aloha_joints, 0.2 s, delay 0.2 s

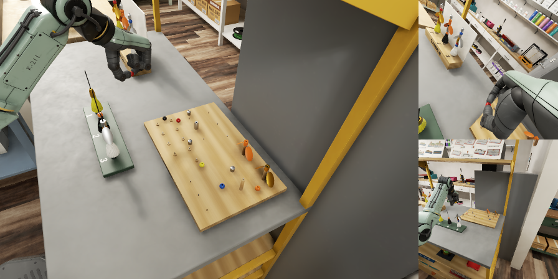R joints -1 20 109 7 -90 -9, 667 51 161, 3 0 -100, 98 21 3, 0, tips 23 42 128, 25 67 130, 8 54 77, -14 51 68. Torso joints 720. Base. Camera 408 -553 570, 48 51 -72, 77 -64 6
[-0.012, 0.345, 1.898, 0.122, -1.575, -0.164, 0.00, 0.023, 0.042, 0.128, 0.025, 0.067, 0.130, 0.008, 0.054, 0.077, -0.014, 0.051, 0.068, 0.720, 0.000, 0.000, 0.000]

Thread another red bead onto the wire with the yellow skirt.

[-0.159, 0.271, 2.114, 0.047, -1.720, -0.054, 0.00, 0.023, 0.048, 0.126, 0.026, 0.061, 0.127, 0.008, 0.053, 0.077, -0.014, 0.051, 0.068, 0.720, 0.000, 0.000, -0.001]
